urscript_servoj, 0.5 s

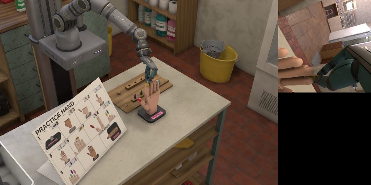R joints -5 41 12 78 -74 38 58, 665 49 231, 16 -42 -89, 99 1 17, 0, tips 13 31 105, 14 44 106, 5 37 57. Torso joints 591. Base. Camera 1618 -879 1251, -57 52 -63, 67 74 0
servoj([-0.0957, 0.7235, 0.2133, 1.3667, -1.2925, 0.6556, 1.0126])
rq_move(255)
set_thumb([0.013, 0.031, 0.105])
set_index([0.014, 0.044, 0.106])
set_middle([0.005, 0.037, 0.057])
set_torso([0.591])
set_base([0.000, 0.000, 0.0000])

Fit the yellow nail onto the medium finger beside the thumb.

servoj([-0.0992, 0.7301, 0.2059, 1.3699, -1.3021, 0.6485, 1.0270])
set_thumb([0.013, 0.032, 0.105])
set_middle([0.005, 0.037, 0.056])
